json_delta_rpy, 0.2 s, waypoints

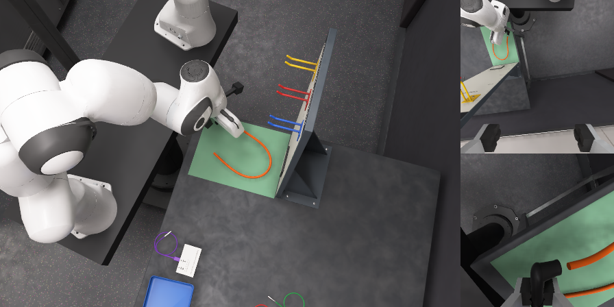R 312 39 853, 16 3 -99, 93 -35 14, 11. L 476 242 1410, 0 0 -100, 0 100 0, 80. Camera 556 -348 1955, -15 26 -95, 91 42 -3

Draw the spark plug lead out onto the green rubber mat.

{"right": {"position": {"x": 0.5, "y": -19.3, "z": -22.9}, "rotation": {"roll": -1.1, "pitch": 4.4, "yaw": 5.5}, "grip": 0.00}, "left": {"position": {"x": 0.0, "y": -0.2, "z": 0.0}}}
